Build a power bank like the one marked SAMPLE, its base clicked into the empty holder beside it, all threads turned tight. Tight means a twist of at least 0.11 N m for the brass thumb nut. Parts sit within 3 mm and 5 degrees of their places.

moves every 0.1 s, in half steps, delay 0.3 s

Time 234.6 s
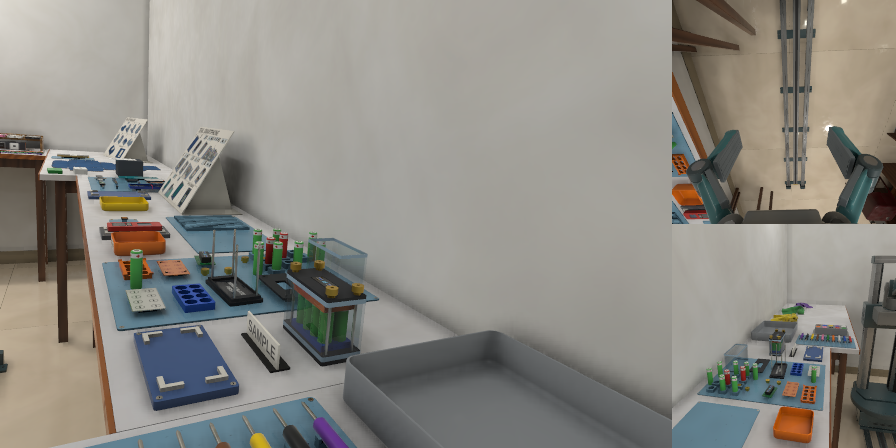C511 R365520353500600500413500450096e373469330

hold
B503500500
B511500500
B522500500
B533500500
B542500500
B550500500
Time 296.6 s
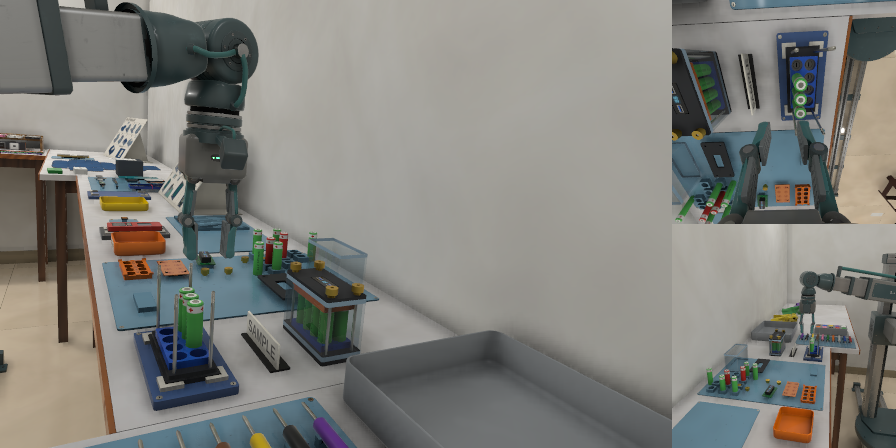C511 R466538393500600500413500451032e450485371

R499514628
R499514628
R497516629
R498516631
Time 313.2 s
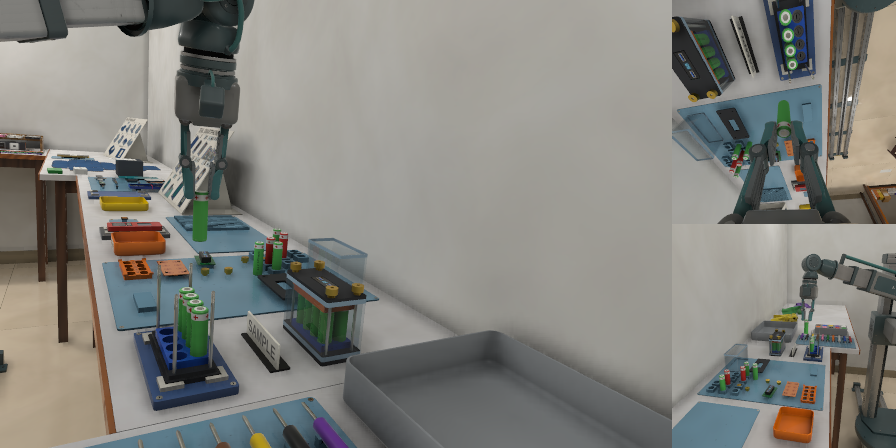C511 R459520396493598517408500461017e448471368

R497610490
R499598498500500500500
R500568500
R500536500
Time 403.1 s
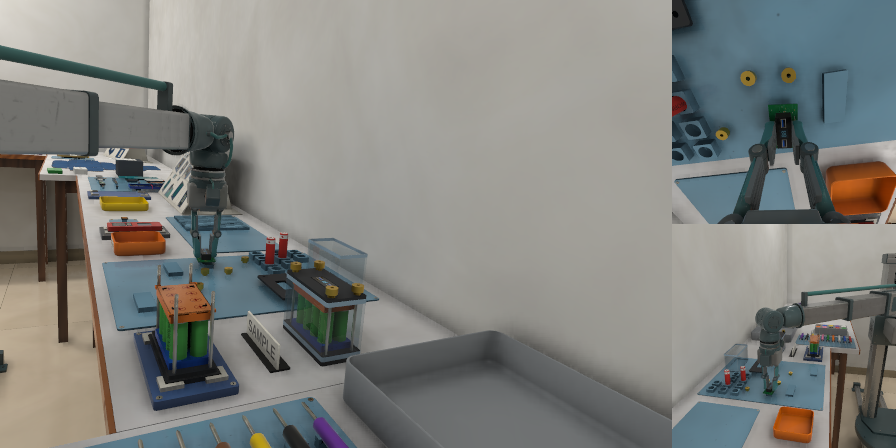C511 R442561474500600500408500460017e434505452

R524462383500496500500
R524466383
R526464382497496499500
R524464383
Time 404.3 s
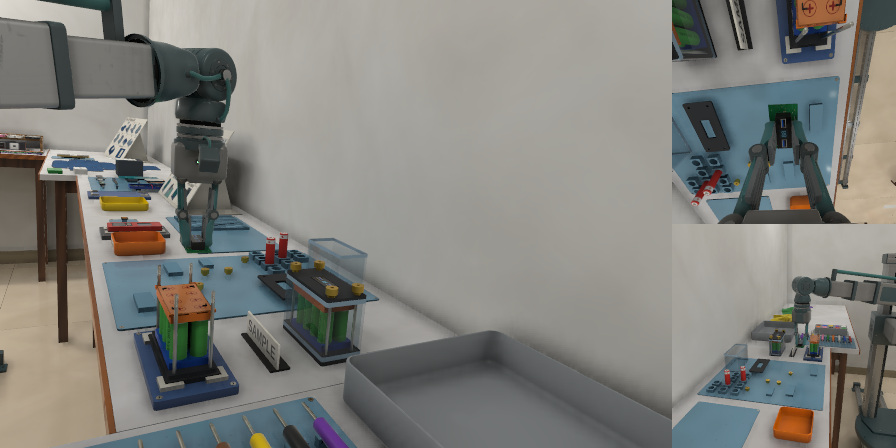C511 R454541415500600501410500456017e442488395

R525486385
R524510392499498498500
R517536413500498500500
R511552445
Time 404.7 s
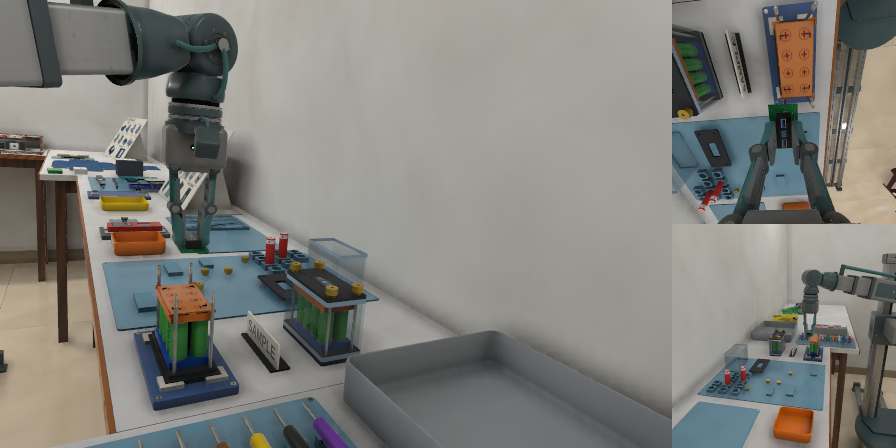C511 R459535394500600501411500454017e444483376

R505548475
R503530492
hold
hold
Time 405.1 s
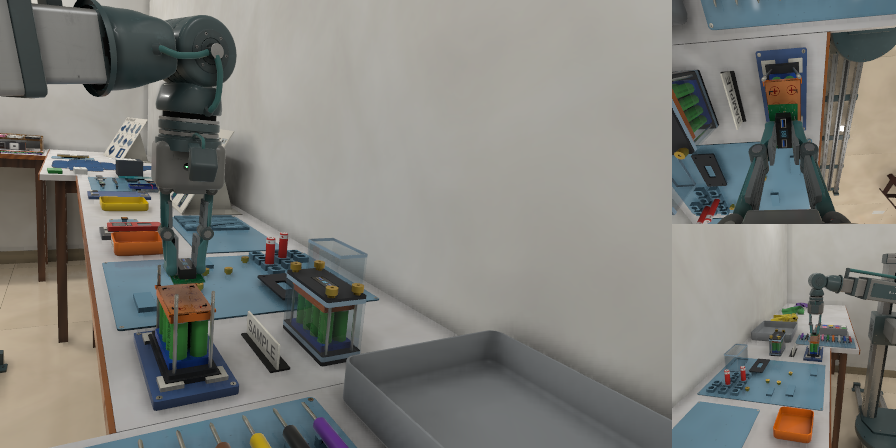C511 R462541380499600501412500453017e446487361

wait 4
R501504497500496500500
R502510495500494500500
R502512495
R500510496
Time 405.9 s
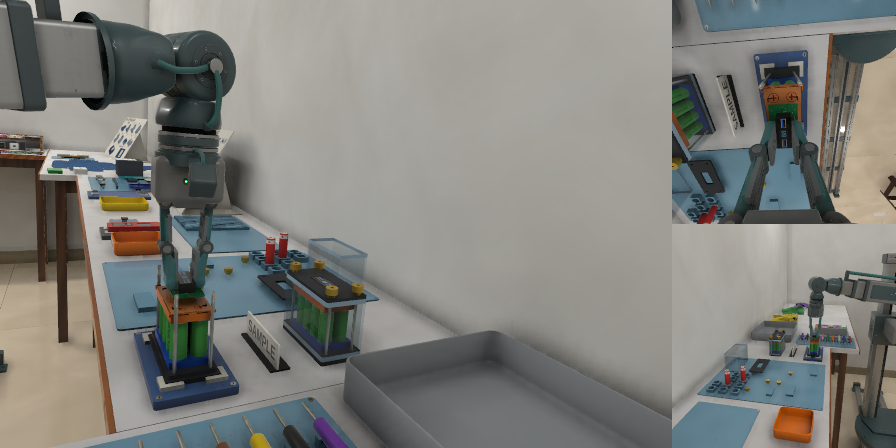C511 R462544379500600501412500453017e446490360

R501508497
R500506500
R500504500
hold
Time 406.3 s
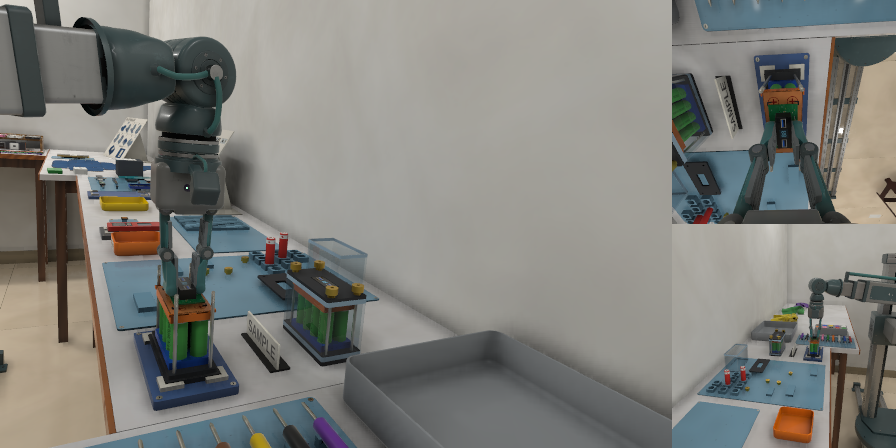C511 R462545378500600500413500451017e446491360

R500502500
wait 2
R500502500500500500540
R500502500500500500540
R500502500500500500540
R500500500500500500540
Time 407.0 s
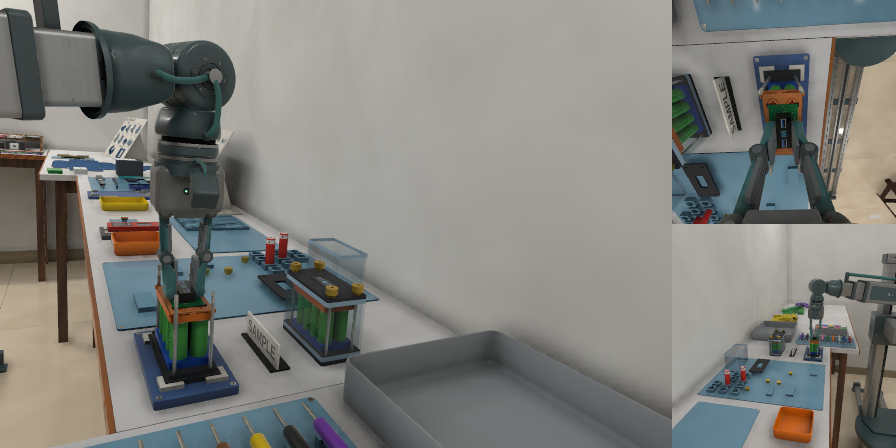C511 R462546378500600500413500451017e446492359

R500500500500500500539
hold
hold
hold
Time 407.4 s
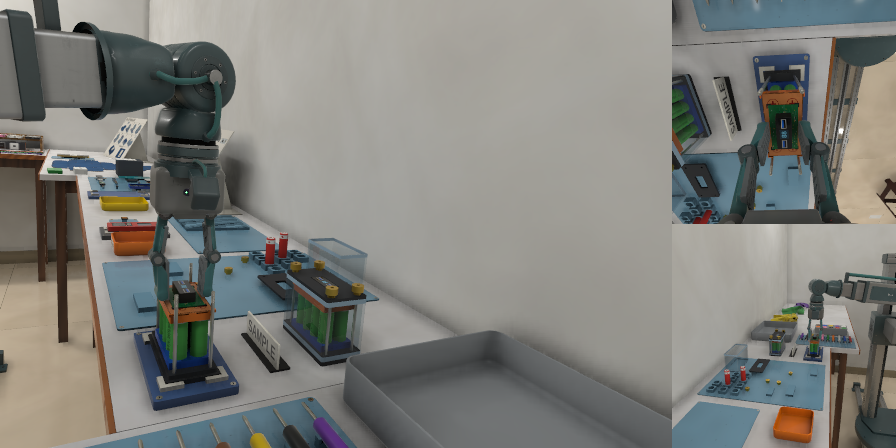C511 R462546378500600500413500451041e446492359

R504486509
R512464525
R528454551
R543462581
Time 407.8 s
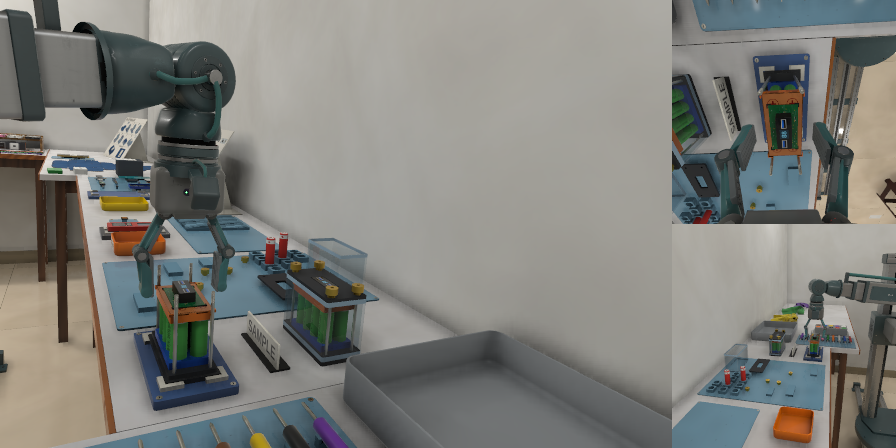C511 R462546378500600500413500451068e446492359

R557480606
R562494619
R562502621
R562506621
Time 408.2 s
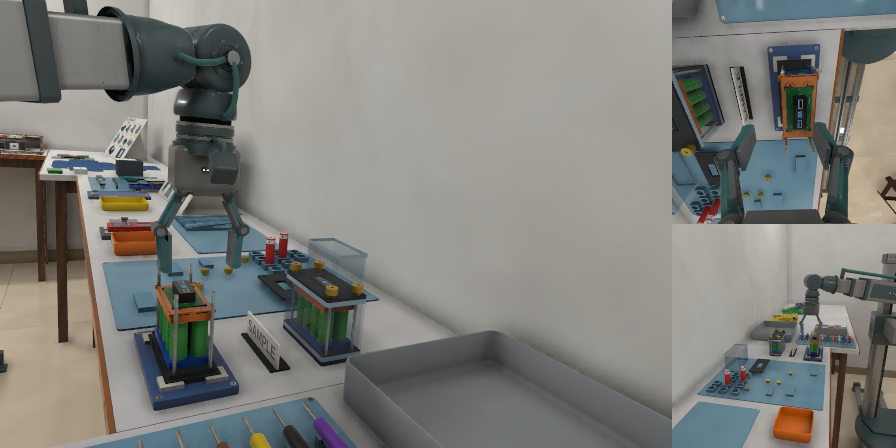C511 R466540386500600500413500451068e450487367

R564508620
R564508620
R562508621
R562506621
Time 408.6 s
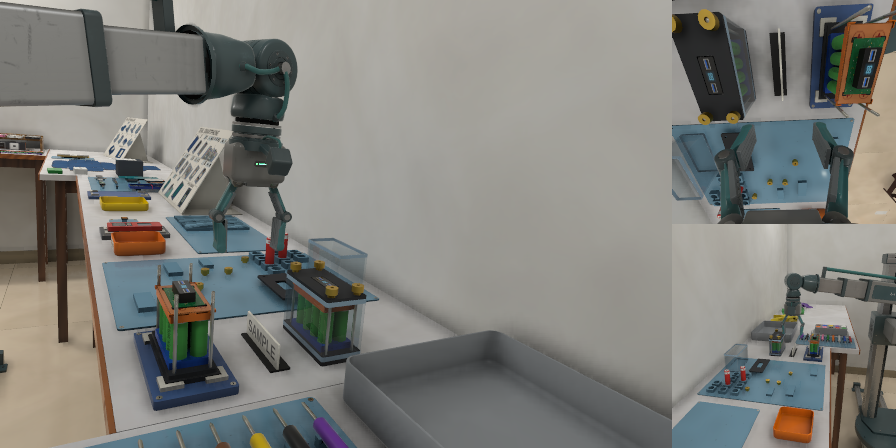C511 R477540407499600500413500451068e462486388

R562508621
R564508620499502498500
R563510618
R562512619
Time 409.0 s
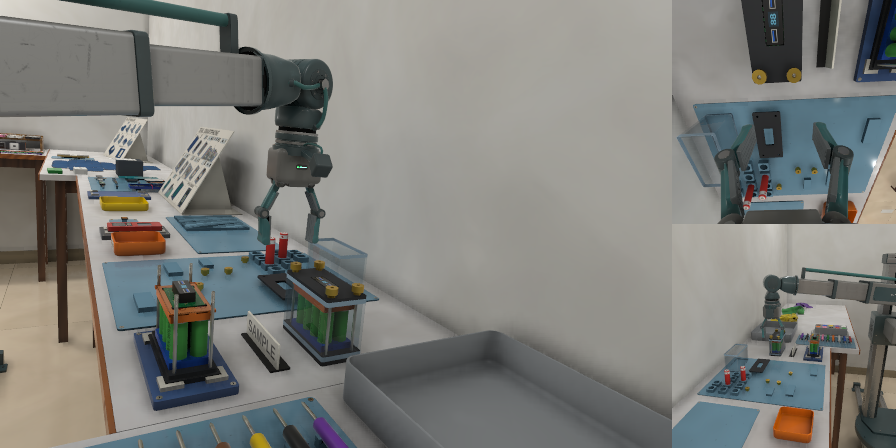C511 R488541428499600500413499451068e474487409

R554518605
R544526583
R529526553
R515516526
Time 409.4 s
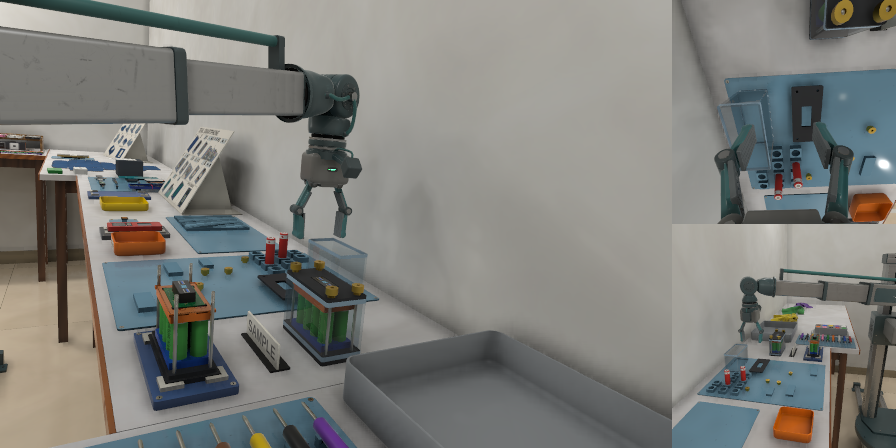C511 R500543449500600499412500452068e485488430

hold
hold
R500500500
hold
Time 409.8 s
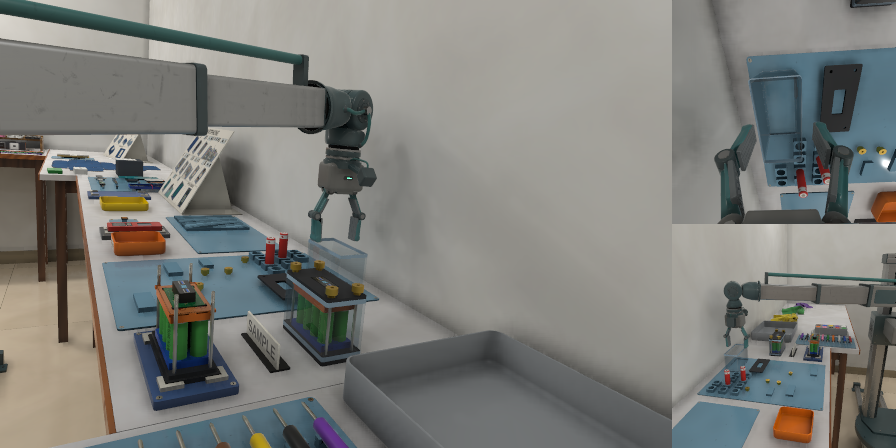C511 R506547461500600499412500452068e491491441

R500504500
R500512500
R500520500500498500500
R504522503500496500500
R505526502500494500500
R505530502
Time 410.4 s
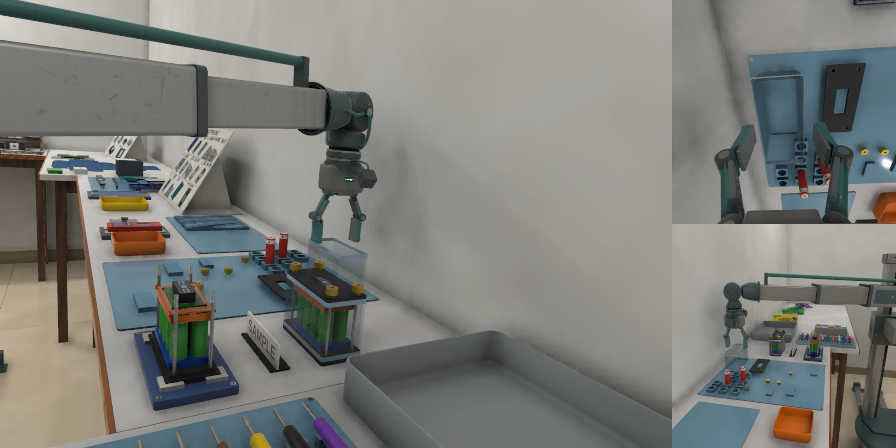C511 R506547461500600500412500452068e491492441

R503530501
R500522500
R500514500
hold
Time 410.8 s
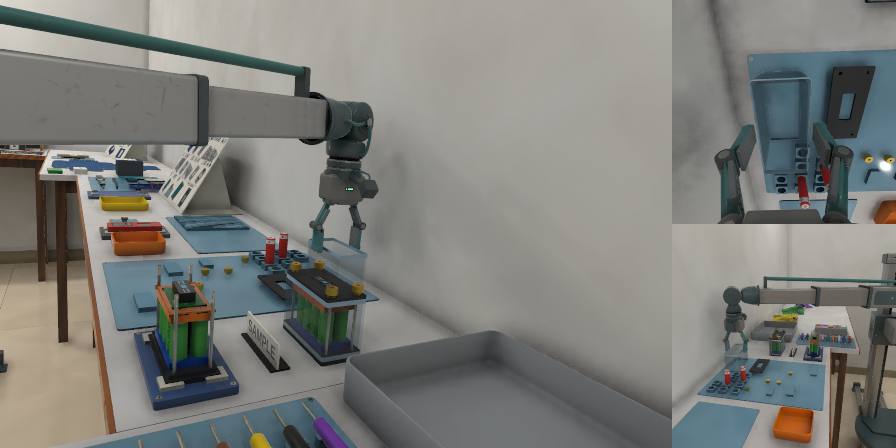C511 R507552461500600499414500449068e492496442

hold
hold
R500500500500500500486
hold
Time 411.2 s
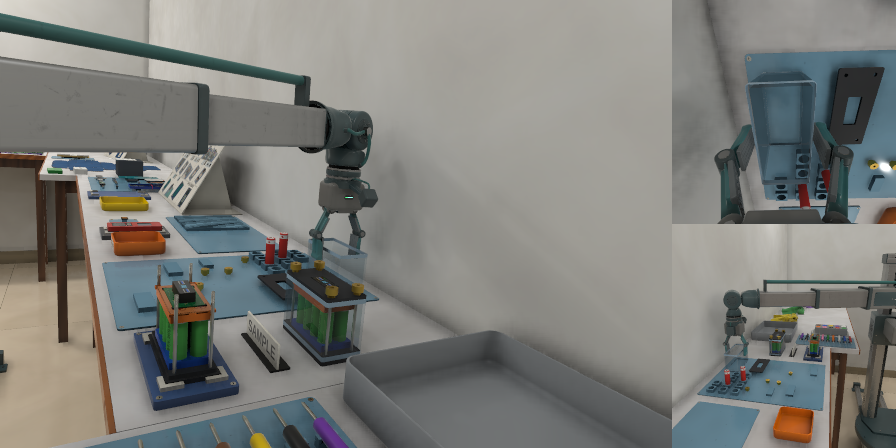C511 R507555462500600500414500449068e492499442

hold
hold
R499494498
R499470498
R497440495500500500495
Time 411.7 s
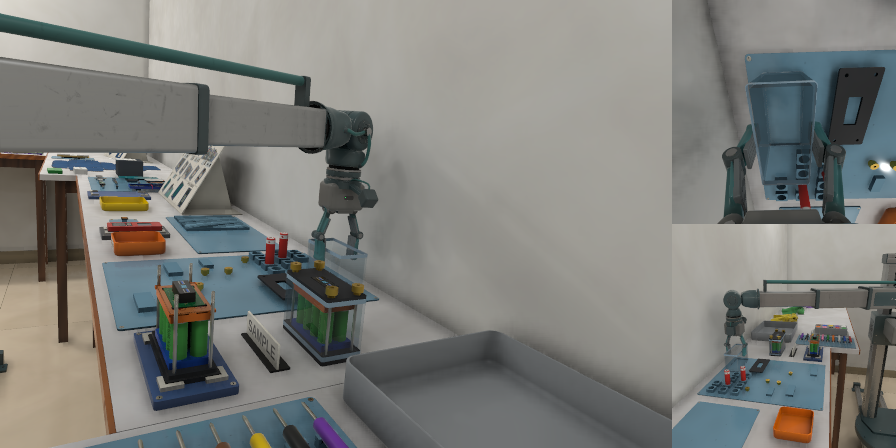C511 R507555462500600500414500449057e492499442

R493408486
R487392473
R477394453
R464408433
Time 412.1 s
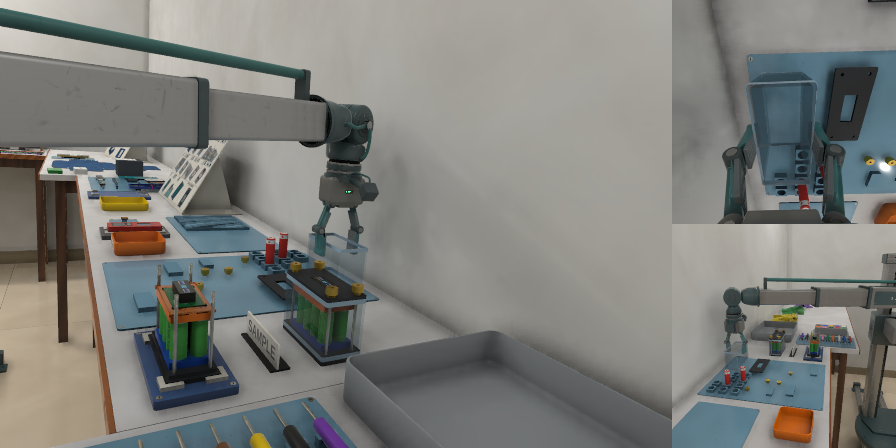C511 R507551461500600499414500449057e492495441

R454434413
R446456400
R442476393
R440486389
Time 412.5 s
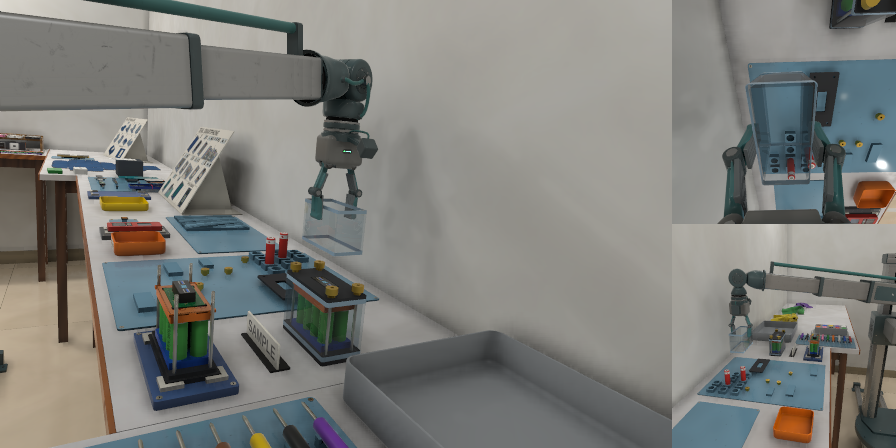C511 R503533454500600500414500449057e488479434

R442492388
R442492388
R442492388
R440492389
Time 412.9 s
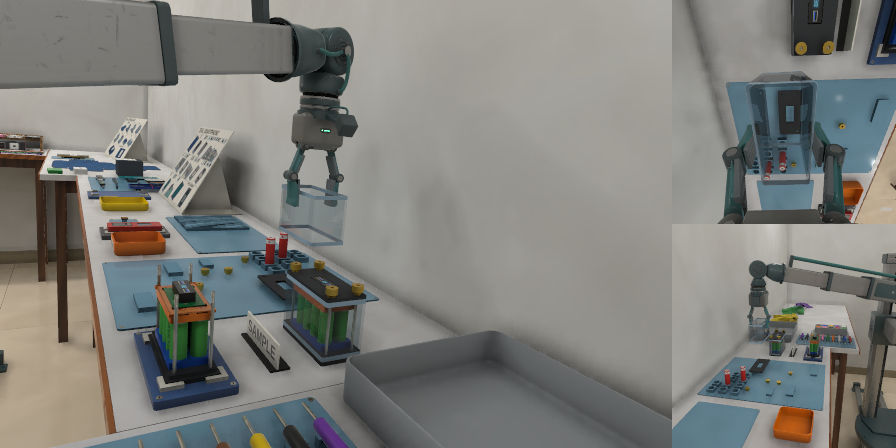C511 R493527436500600500414500449057e478474416

R440492389
R440490389500498500500
R441490386
R441492386
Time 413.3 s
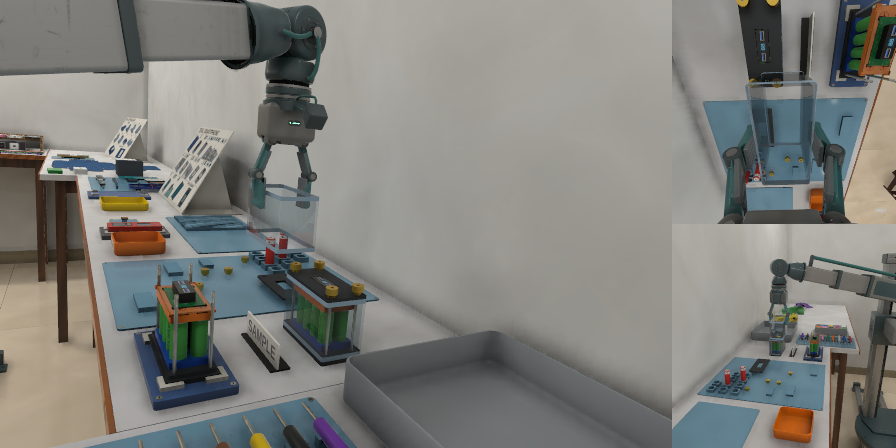C511 R483525416500600500414500449057e467473397

R443498390
R446502395
R456514417498500501500
R469524442
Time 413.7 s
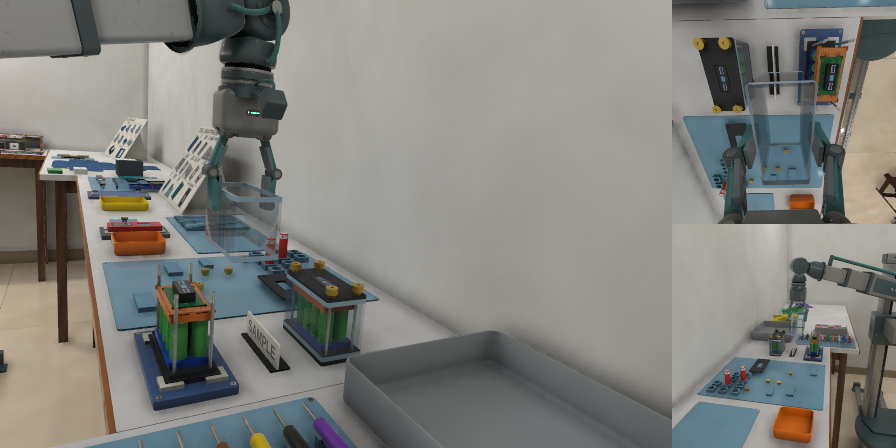C511 R472524396500600500414501448057e456473377

R483522470
hold
hold
hold
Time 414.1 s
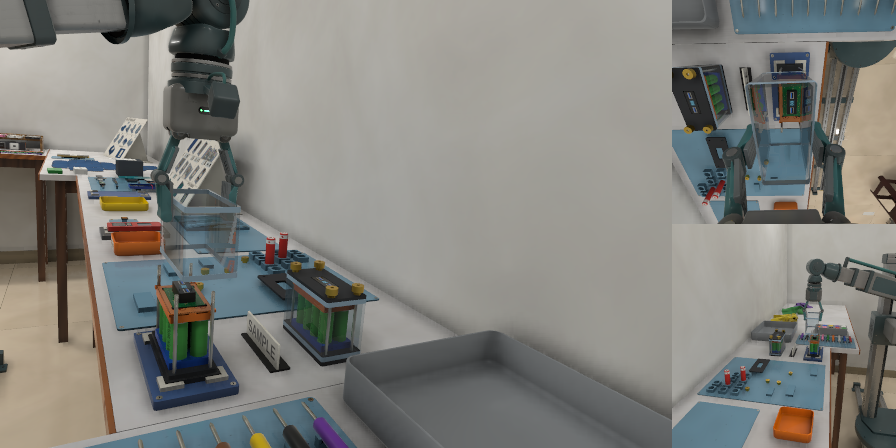C511 R464526380500600500414500448057e448475362

R497502499500502500500
R494512496500504500500
R494540496500504500500
R497570499
R500590500
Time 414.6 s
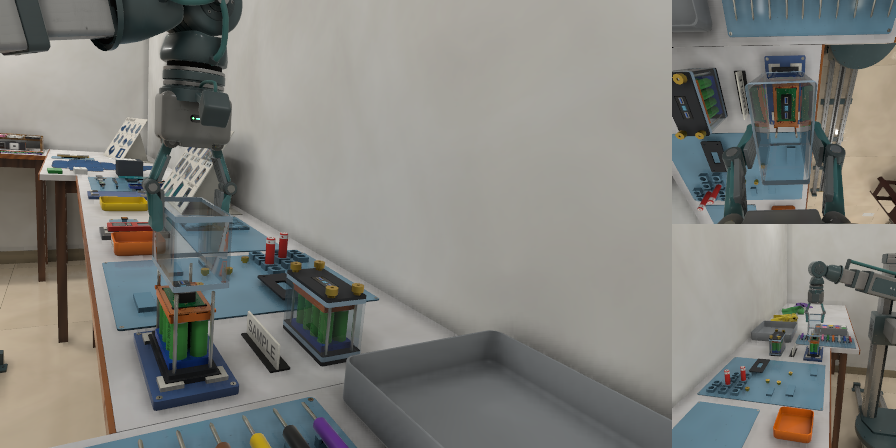C511 R463528379500600499414500449057e446477361

R500592500
R499578498
R500560500
R500540500
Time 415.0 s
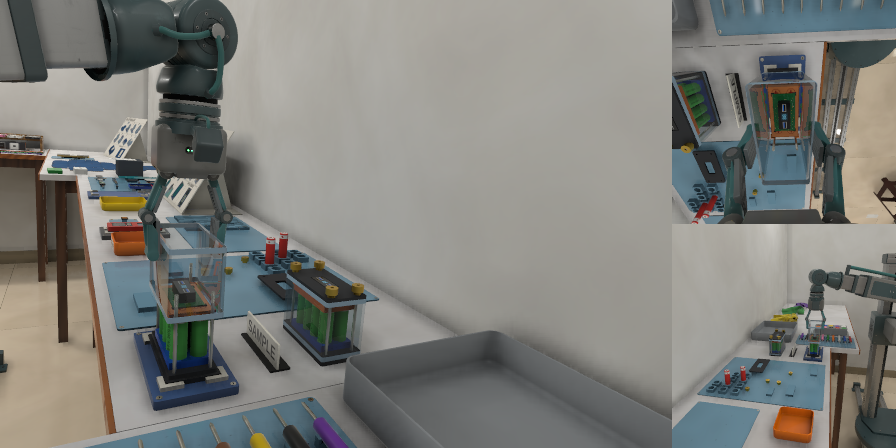C511 R462538378500600499413500450057e446485360

R500524500
R500514500
R500510500
hold
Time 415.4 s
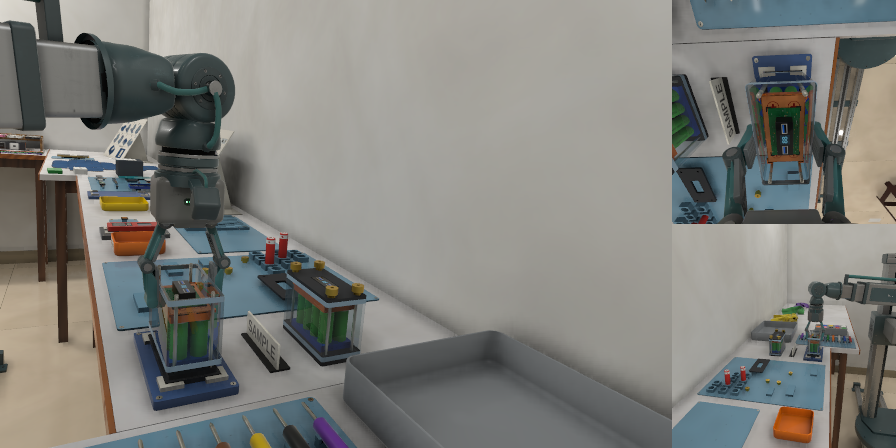C511 R462550378500600499413500450057e446495360

R500504500
hold
hold
R500502500500500500511
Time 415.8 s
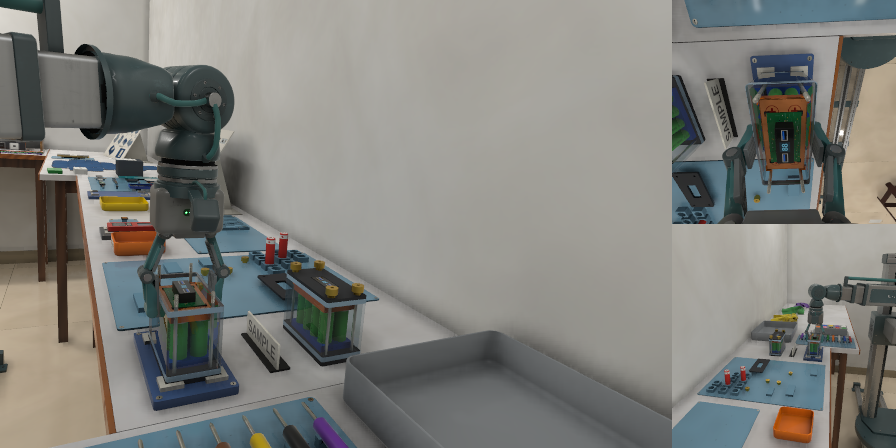C511 R462552378500600500413500450057e446497360

hold
hold
hold
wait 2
R500484500
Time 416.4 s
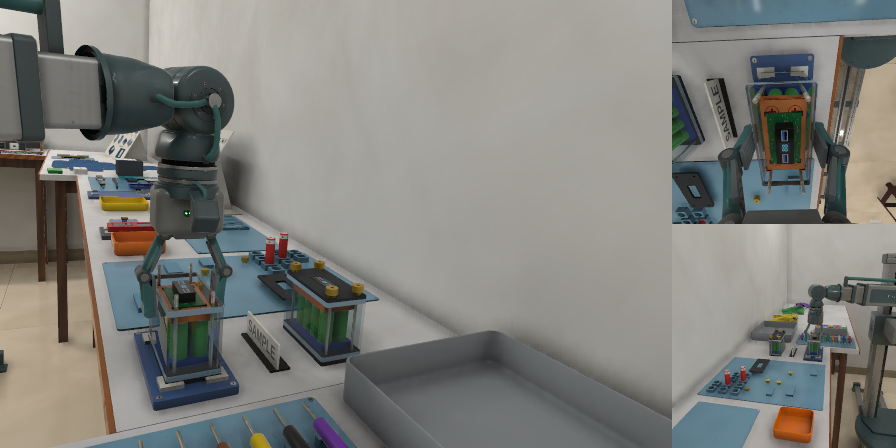C511 R462552378500600499413500450068e446497360

R500454500
R503424510
R508404525
R518420554
R529462584
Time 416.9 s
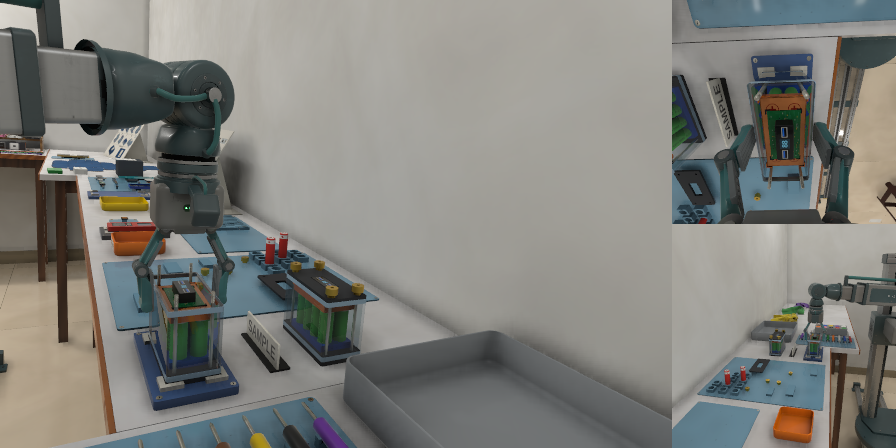C511 R462549378500600500413500450068e446494360

R537502609
R540526621
R541534623500498500500
R540536621
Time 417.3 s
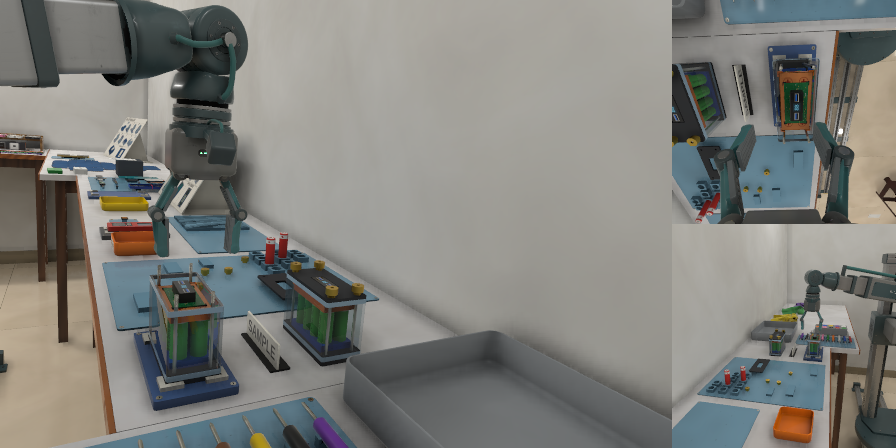C511 R465536386500600500413500450068e449483368

R540534621
R539536619
R539534619503498501500
R541536618
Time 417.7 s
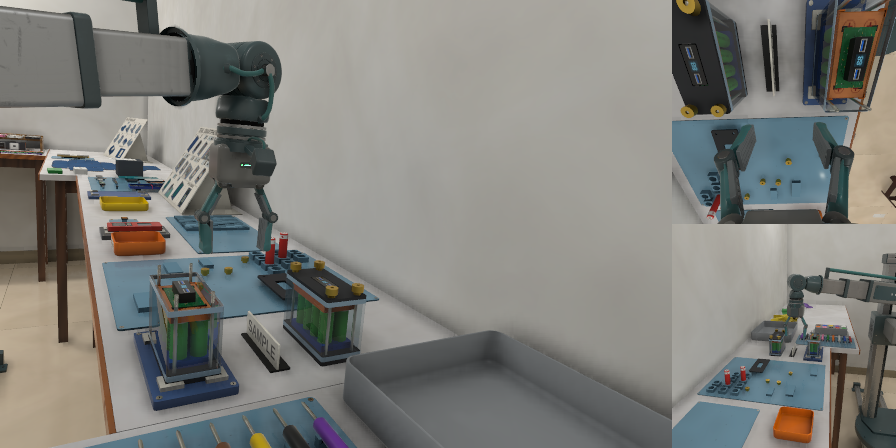C511 R472541407500600499414500450068e457487388

R540538616
R538546613
R530554592
R521560561
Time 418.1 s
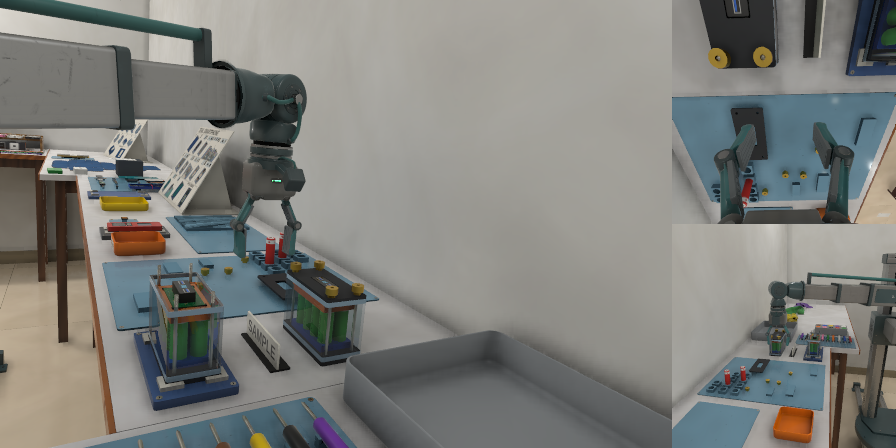C511 R479547429500600499414500449068e465492408

R511550530
R504530512
hold
hold
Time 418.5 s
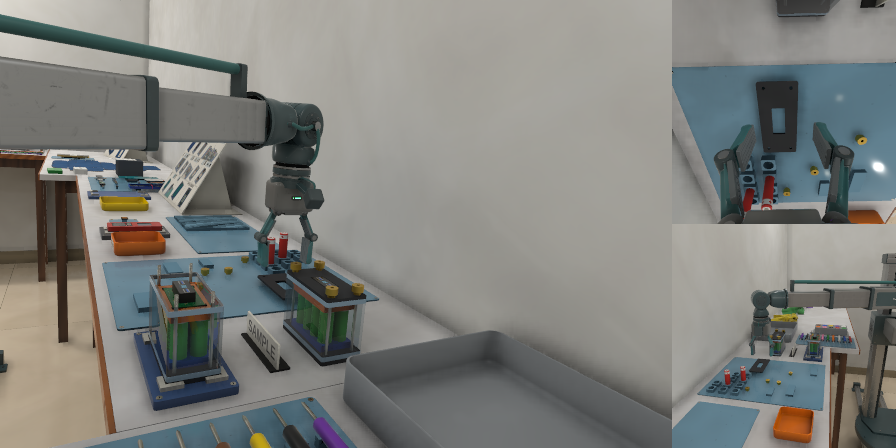C511 R485558446500600500414499449068e472502426

hold
R497512504500502500500
R496524506500504500500
R496530506
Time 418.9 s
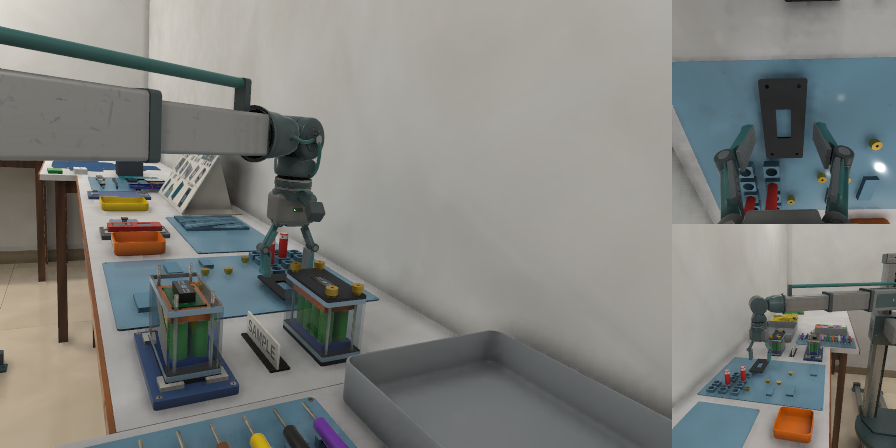C511 R485560447500600500414500449068e472503426

R499526503
R500518500
R500514500
hold
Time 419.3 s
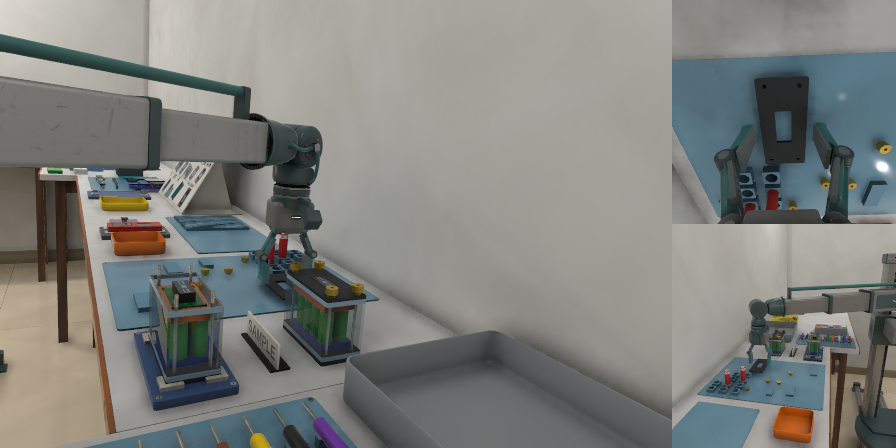C511 R485564448500600500413500450068e471506427

hold
hold
R500500500500500500484
hold
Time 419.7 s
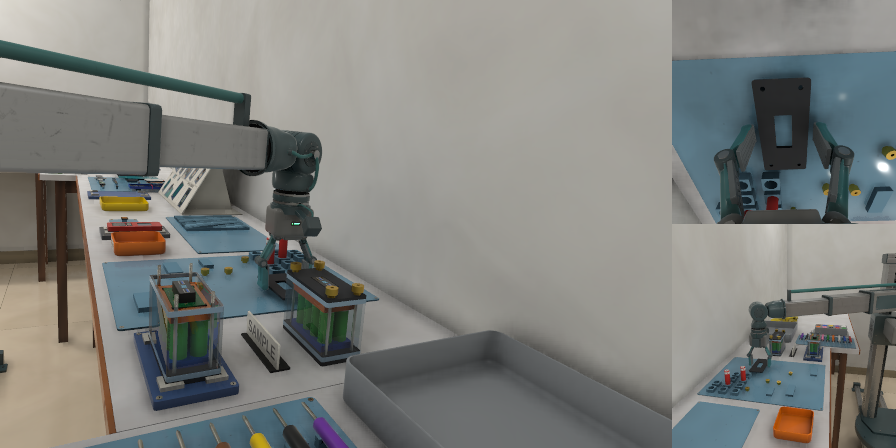C511 R485566448500600500413500450068e471509427

hold
hold
hold
hold
R500496500500500500493
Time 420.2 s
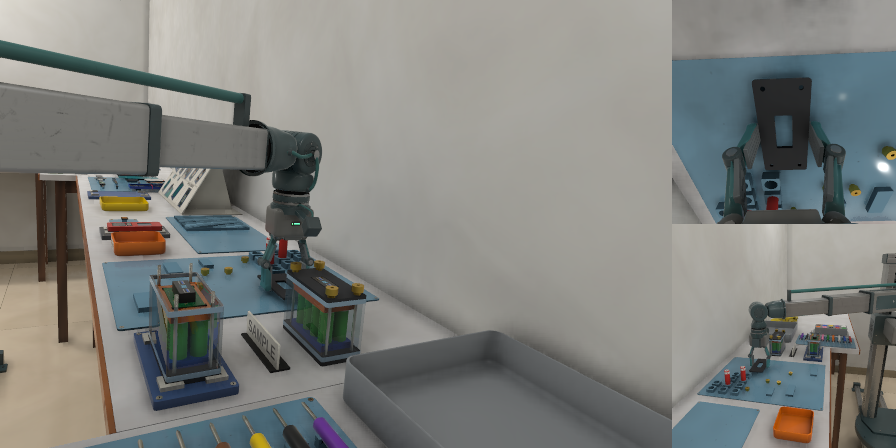C511 R485566448500600500413500450057e471509427

R499472498500500500504
R498442492
R493414477
R486400458
